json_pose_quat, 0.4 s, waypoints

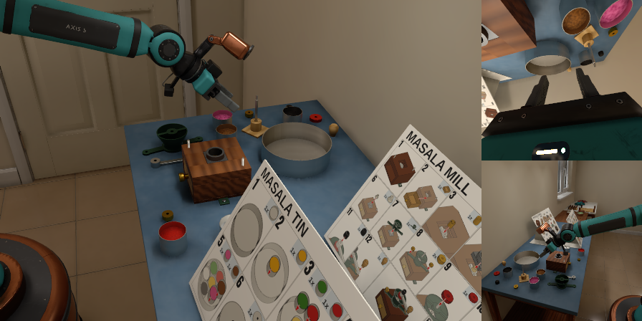R 786 -65 161, 68 -12 -72, 16 99 -1, 54. Camera 364 -1056 747, 34 74 -58, 91 -41 1
{"arm": {"position": [0.786, -0.065, 0.161], "rotation": [0.372, 0.075, 0.925, -0.033], "gripper": 0.054}}

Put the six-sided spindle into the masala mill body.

{"arm": {"position": [0.847, 0.002, 0.159], "rotation": [0.382, 0.006, 0.924, -0.004]}}
